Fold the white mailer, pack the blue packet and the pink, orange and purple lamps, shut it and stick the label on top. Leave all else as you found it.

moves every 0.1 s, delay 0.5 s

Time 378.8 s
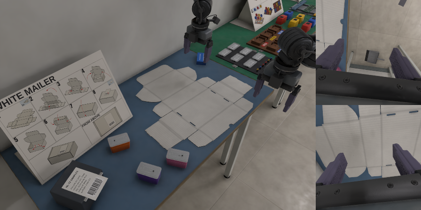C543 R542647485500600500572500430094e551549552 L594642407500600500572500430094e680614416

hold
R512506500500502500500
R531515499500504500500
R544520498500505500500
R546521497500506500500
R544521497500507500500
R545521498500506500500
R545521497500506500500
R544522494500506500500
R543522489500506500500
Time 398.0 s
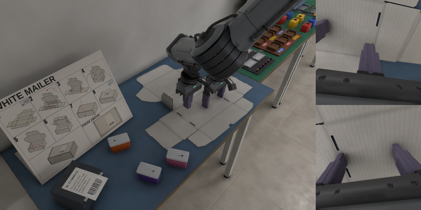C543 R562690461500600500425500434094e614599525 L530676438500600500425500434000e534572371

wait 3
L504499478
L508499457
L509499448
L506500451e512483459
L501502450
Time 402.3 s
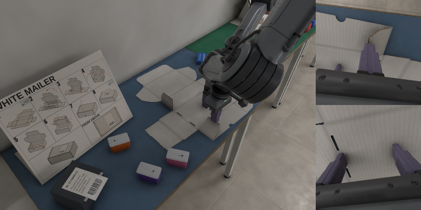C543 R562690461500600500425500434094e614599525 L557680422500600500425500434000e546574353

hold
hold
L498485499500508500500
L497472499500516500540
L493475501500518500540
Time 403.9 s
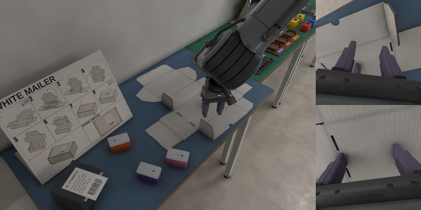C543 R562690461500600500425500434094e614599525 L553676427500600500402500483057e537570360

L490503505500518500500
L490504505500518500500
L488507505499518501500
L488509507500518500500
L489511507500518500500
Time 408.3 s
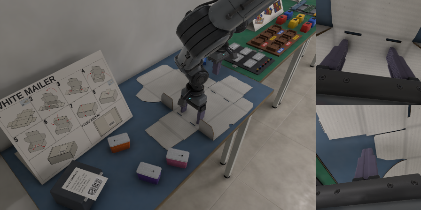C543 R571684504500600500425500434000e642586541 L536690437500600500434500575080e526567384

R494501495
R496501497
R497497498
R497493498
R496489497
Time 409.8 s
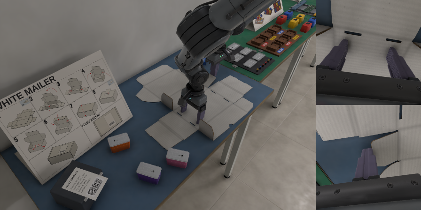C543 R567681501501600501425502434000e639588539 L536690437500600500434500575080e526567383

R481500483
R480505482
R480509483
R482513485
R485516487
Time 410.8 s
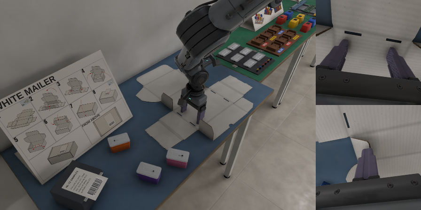C543 R547678483500600500425500434000e620597530 L536690437500600500434500575080e526567384

R502499501
R507483498
R516468494
R530474490
R541488488
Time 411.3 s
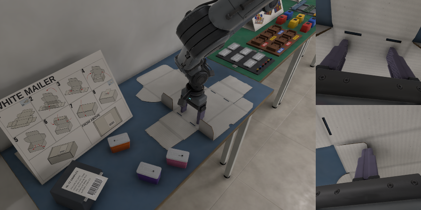C543 R543687479500600500425500434000e614599525 L536690437500600500434500575080e526567384

R548497487
R549499486e501494526
R548499486e495495524
R547499487e493497518
R548499487e492498513
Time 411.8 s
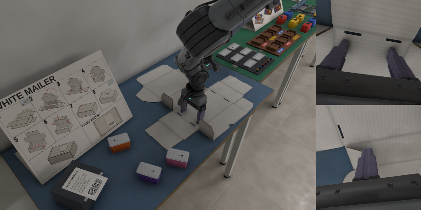C543 R550678476499600499425499434000e618597531 L536690437500600500434500575080e526567384

R548500489e490499509
R548502493
R547506498
R540516502
R530526503
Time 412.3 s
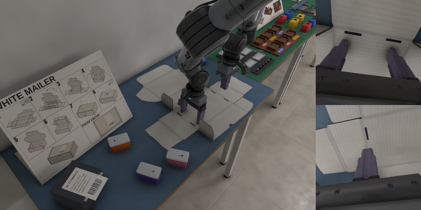C543 R576676468500600500425500434000e618595543 L536690437500600500434500575080e526567384

R517525502
R505520501
R499515501
R499510499
R497505498
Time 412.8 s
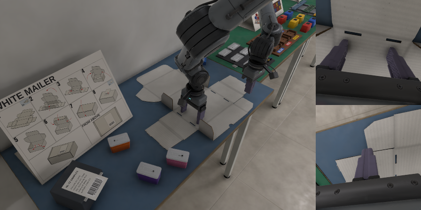C543 R601680465500600500425500434000e616594546 L536690437500600500434500575080e526567384

R495501497
R494501497
R494500497
R496497498
R496493498
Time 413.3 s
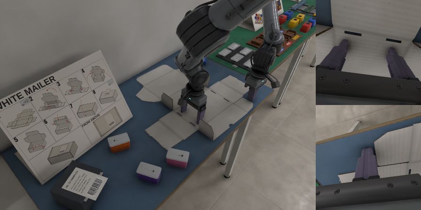C543 R605690465500600500425500434000e620594542 L536690437500600500434500575080e526567384

R495489497
R495487497
R494485496e489501504
R491484494
R489484492
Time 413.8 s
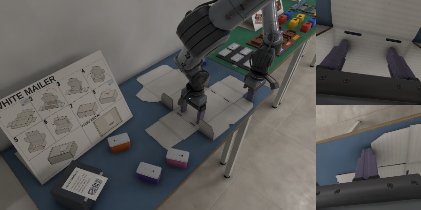C543 R604690464501600500425501434000e620595541 L536690437500600500434500575080e526567384

R487484490
R484485487
R482487485
R480491484
R480493484
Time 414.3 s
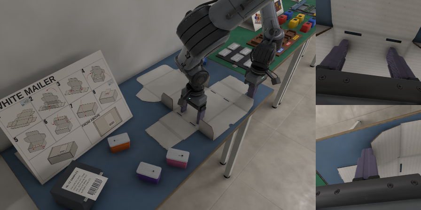C543 R603683463501600501425501434000e616595543 L536690437500600500434500575080e526567384

R481497484
R480501483
R480505482
R481509483
R483513485
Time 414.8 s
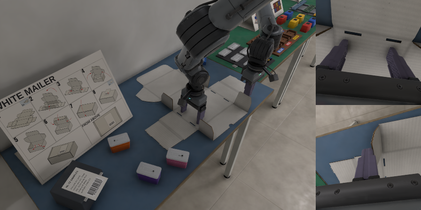C543 R595675456500600500425500434000e611597539 L536690437500600500434500575080e526567384

R485516487
R488519490
R492520494
R496517498
R499512499
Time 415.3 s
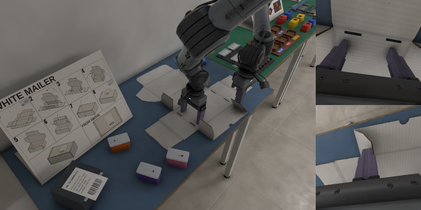C543 R584677446500600500425500434000e610599528 L536690437500600500434500575080e526567384

hold
R500502501
hold
hold
R502486498
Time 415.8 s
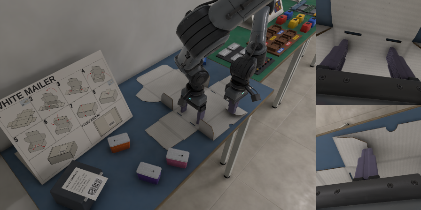C543 R578686441500600500425500434000e610600518 L536690437500600500434500575080e526567384

R506471494
R515476488
R525489482
R531498480
R533503486
R533508500e505500502
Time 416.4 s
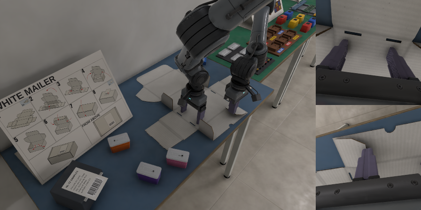C543 R578683439500600500425500434000e610600518 L536690437500600500434500575080e526567384

R531511513e507500513
R520511524e509499520
R508508527e509498523
R499505522
R496501512
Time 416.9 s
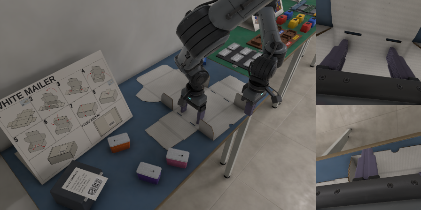C543 R593679431500600500425500434000e609600514 L536690437500600500434500575080e526567384

R496498506
R496496505
R495493507
R494491508
R493490510
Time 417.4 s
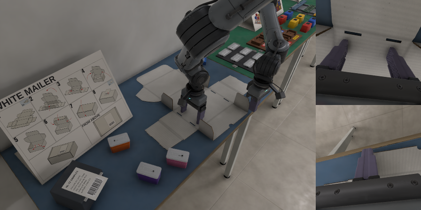C543 R599684442500600500425500434000e613599524 L536690437500600500434500575080e526567384

R491489511
R488488514
R485488517
R484490520502500501500
R482492521
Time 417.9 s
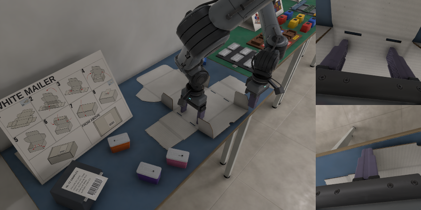C543 R598679443501600499425499433000e612599527 L536690437500600500434500575080e526567384

R481496522
R482500522
R484504520
R485507519
R485510519
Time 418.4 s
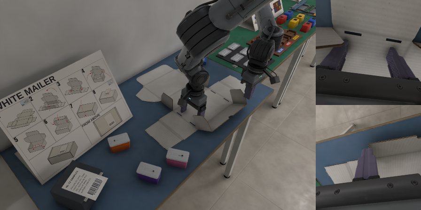C543 R593672449501600499426499433000e609599534 L536690437500600500434500575080e526567384

R486509519
R484495520
R480479523
R472482532
R469495537
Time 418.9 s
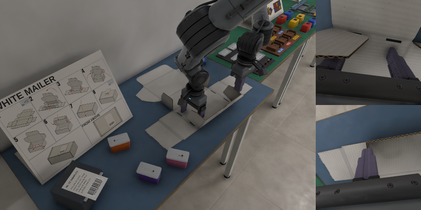C543 R584670458500600499425499434000e610597540 L536690437500600500434500575080e526567384

R468501540
R466501540
R466501540
R466502540
R467505540
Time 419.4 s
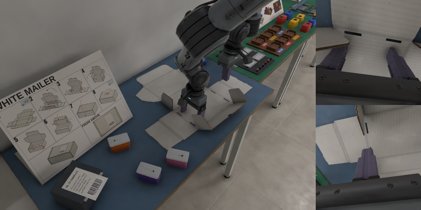C543 R571665472500600500425500433000e616594546 L536690437500600500434500575080e526567384

R470511537
R479527526
R489540513
R499537502
R505526495
